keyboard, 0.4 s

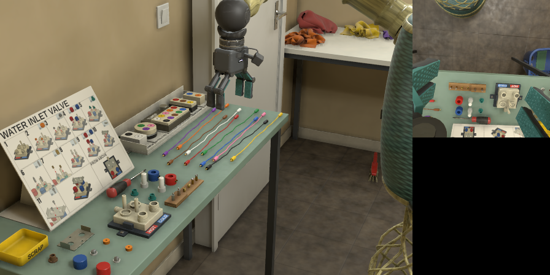R 61 568 1493, -2 100 -3, -63 -3 -78, 112. Base. Camera 906, 0 41 91, 100 0 0

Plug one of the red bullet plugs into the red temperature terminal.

> a47 f20 w109 k1 e14 j1
